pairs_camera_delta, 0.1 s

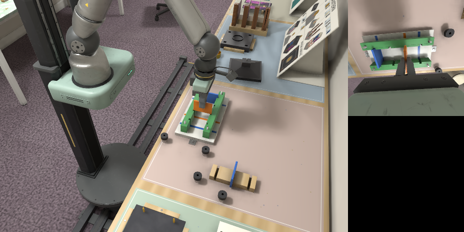R 100 -44 985, 2 71 70, -35 66 -66, 5. Camera 754, -2 -71 -71

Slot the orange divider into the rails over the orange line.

position x=+0 y=+4 z=+4 grip=-5
